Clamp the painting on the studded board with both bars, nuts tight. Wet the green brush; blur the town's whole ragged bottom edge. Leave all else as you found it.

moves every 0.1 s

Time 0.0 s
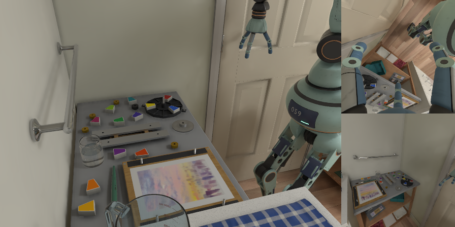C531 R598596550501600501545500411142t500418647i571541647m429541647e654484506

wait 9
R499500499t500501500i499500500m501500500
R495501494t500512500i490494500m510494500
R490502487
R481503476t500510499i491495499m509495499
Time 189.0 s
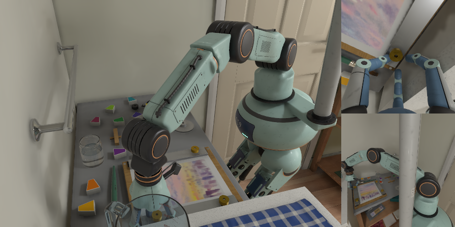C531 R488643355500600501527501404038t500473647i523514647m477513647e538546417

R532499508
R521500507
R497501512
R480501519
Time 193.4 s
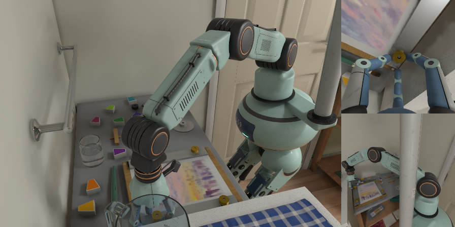C531 R486643355500600501527501404038t500473646i524513647m477513647e537548417

R520500505i499500499
R529498509
R530500506t500504499
R509500509t500505499
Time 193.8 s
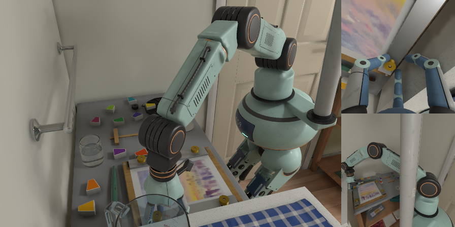C531 R496643357499600500527500404038t500472647i523513646m477513647e541538418

R486500516
R477500522t500500501
R480500520t500499500m500496500
R487500502m502494499
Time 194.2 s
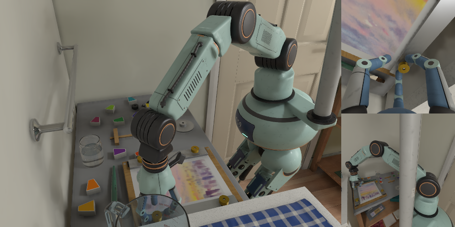C531 R489643365500600500527500404039t500474647i523513646m476515647e538537423

R494500480
R494501470
R490500471i497502500m501500500
R492501483i495501500
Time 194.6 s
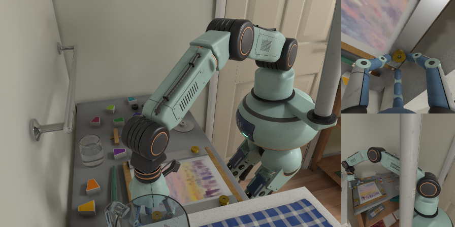C531 R486643356500600501527501404039t500473646i526513647m477513647e537549417

Ri498500500
hold
hold
R512500505
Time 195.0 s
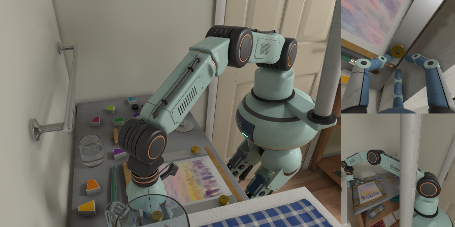C531 R485643353500600500527500404037t500473646i523514646m477513647e537551416

R524500510
R530499510
R529500507t500504499
R509500509t500505499
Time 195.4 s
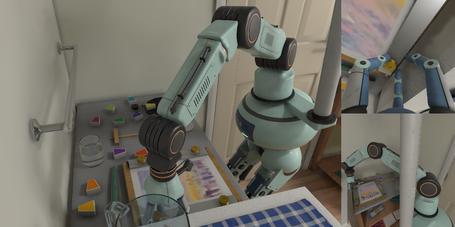C531 R496643357499600500527500404038t500472647i523514646m477513647e541538419

R486500515t500502500
R477500521
R479500521t500499500m498497500
R487500504m500491499
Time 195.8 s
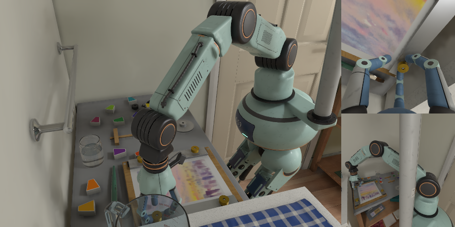C531 R489643364500600500527500404039t500474647i523514646m476517647e538537423

R493500481
R493501470m501499500
R492500471i497502500
R504500486i493503499
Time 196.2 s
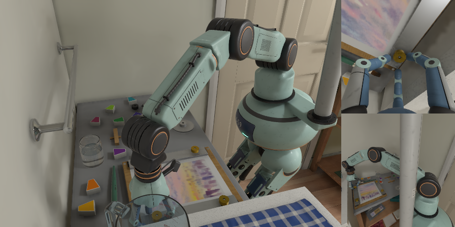C531 R486643355500600501527501404039t500473646i525513647m477513647e537548417

R520501504
R529499510i499500500
R531500508
R511499509t500505499
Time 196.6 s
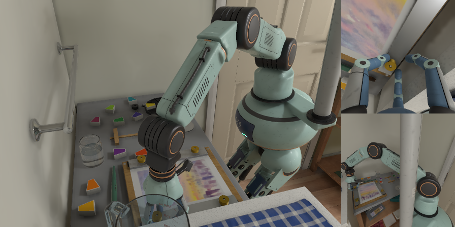C531 R494643357500600500528500404039t500470647i523514647m477513647e541538419

R487500515t500502500
R477501521
R478500521m498497500
R484500505m494488500
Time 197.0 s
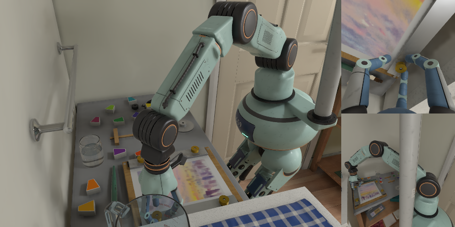C531 R490643363500600500528500404042t500474647i523514647m481529647e538537422

R490500485m495482500
R493501472
R493500470i497503500m500499500
R504500485i493501499
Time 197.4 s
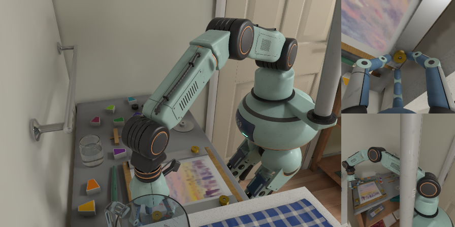C531 R486643355500600501527501404039t500474647i526513647m476512647e537548417

R520501504i497501499
R529499510
R530500507i499501500
R507500505
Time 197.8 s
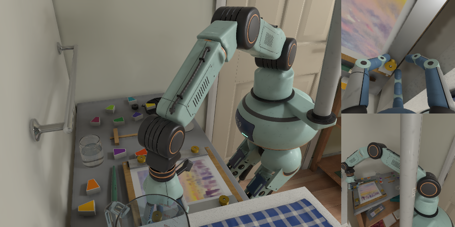C531 R496643357499600500528500404038t500472647i523514646m477513647e541539418

R481500506
R480501506
R492500502
hold
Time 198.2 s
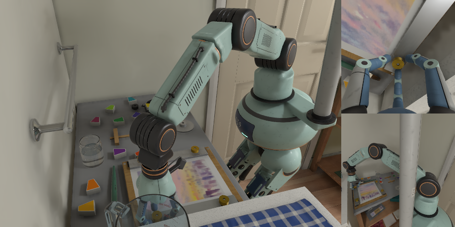C531 R490643359500600500527500404037t500473647i523514647m477513647e538541420

hold
hold
hold
R500500500497479500500t500506500i496497500m505498500
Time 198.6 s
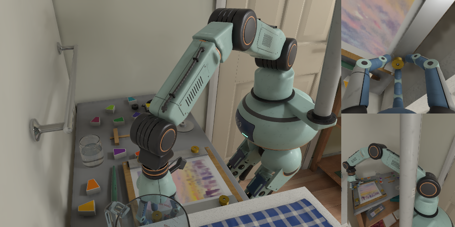C531 R490643359500600500527500404037t500473647i523514647m477513647e539541419

R500500501494458500500
R499500502493450501500t500506500i495497500m505498500
R498500501493453502500t500506500i495497500m505497500
R499500500495470501500t500506500i495497500m505497500
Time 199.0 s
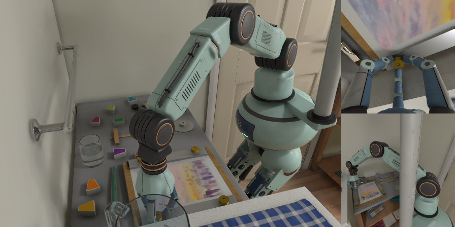C531 R490643359502600493576494436026t500480647i518511647m482511647e537538422

Rt500500499i500499500m505497500
R500501499500499500500t500508496i491493495m509495495
R500501499500505500500t500521489i476484484m524487484
R500500500501521498500t500531480i464477470m535481470
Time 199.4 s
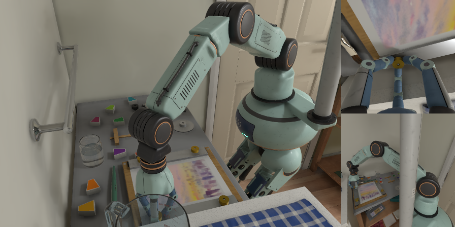C531 R490643359502599490585493447021t500482647i516511647m485509646e537537423

R500500500501537496500t500533478i463476467m536479468
R500499500501545495500t500530481i465478471m533478472
R501499500501545495500t500530481i462480469m530475472
R502499501501529497500t500531480i458483467m527472472
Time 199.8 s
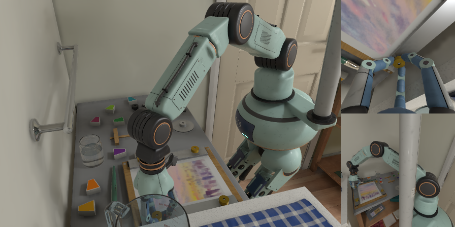C531 R489643359502600490539490409021t500483646i522504646m494515644e537538423

Ri455487466m522470473
Ri454488466m521468473
Rt501531480i454489466m520467473
R503499501499503499500
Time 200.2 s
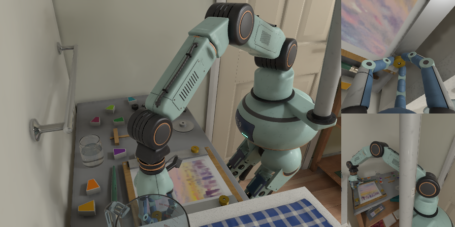C531 R489643359502600491532491406020t500483646i522504646m495515644e537538422

R503499501500509498500t501531480i453490466m520466473
R504499501500514498500t501531479i453490465m519465472
R504499501500512499500t502531479m519464472
Rt502531479i453491465m519463472
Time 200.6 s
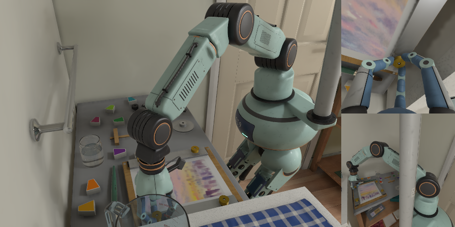C531 R489643359502600491519491402020t500483646i521504646m494514644e537538422

Rt502531480i452491465
Rt502531480m518462471
R503499500499503499500t502531479i452491464m518461470
R503499500500512498500t502531479i452492464m518460470
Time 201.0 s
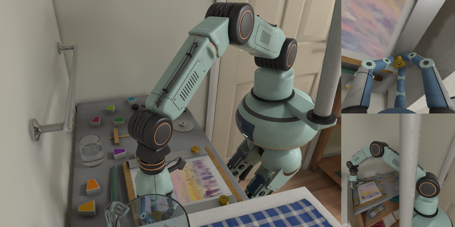C531 R489643359502600491518491402020t500483646i521505647m493514645e537538423

R503499500500520497500t503531479
R503499500500515498500t503531480i451493464m517459470
Rt503531479i451493464
Rt503531480i451494464
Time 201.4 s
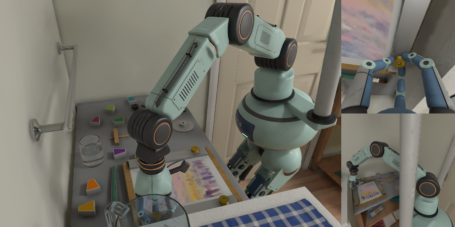C531 R489643359502600491500491400020t500483646i520505647m493515645e537538423

Rt503531479
R503499499499505499500t503531480i450494463
R503499499499514498500t504531480
R503499499500522497500t504531480i450495463
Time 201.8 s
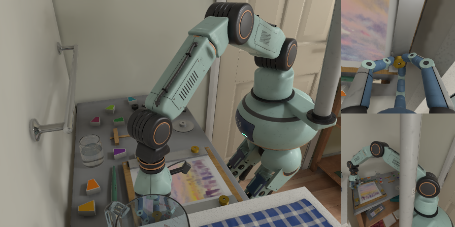C531 R489643359502600491489491401020t500483646i520505647m493515645e537538423

R503499499500518498500t504531480i449495462
Rt504531480i449496462m517458470
Rt504531480
Rt504531480
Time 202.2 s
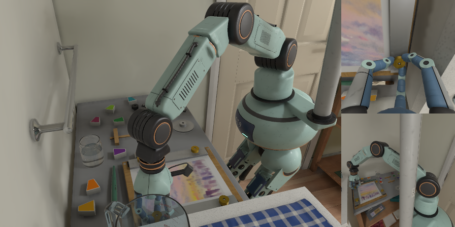C531 R489643359502600491480491402020t500483646i521505647m494515644e537538423

R503499498499505499500t504531480
R503499498500514498500t504531480
R503499498500521497500t504531480
R503499498500516498500t504531480
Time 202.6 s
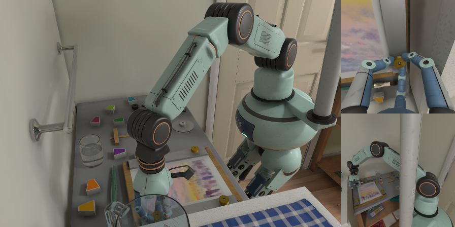C531 R489643360502600491463493407021t500483645i522504647m494515644e537538423

R504498498499508499500t504531480
R504498497t504530480i447497461m519462471
Rt500528481i458481466m529500480
Rt500518489i477482480m522504488
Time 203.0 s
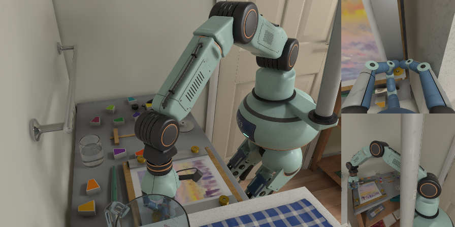C531 R494644359504600491460493408007t500495640i504508642m492482634e538537422

R487495498499500501500t500501500i498495498m506501498
R487495498499497502500t500493503i508503503m498502501
R488497499499494502500t500493502i509505503m497504501
R489498500498491502500t500494500i509506502m497505500
